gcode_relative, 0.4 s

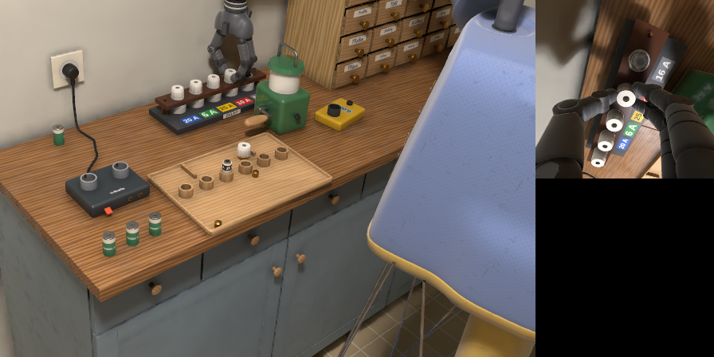R 785 -226 949, 1 0 -100, -100 -5 -1, 22, tips 0 -23 176, 15 21 178, -15 22 178. Camera -201 1221 1817, 41 -71 -57, -83 -55 9

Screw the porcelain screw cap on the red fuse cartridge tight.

G91 G1 X-0.7 Y-1.9 Z-1.4 A0.0 B0.2 C-41.5 S7.2
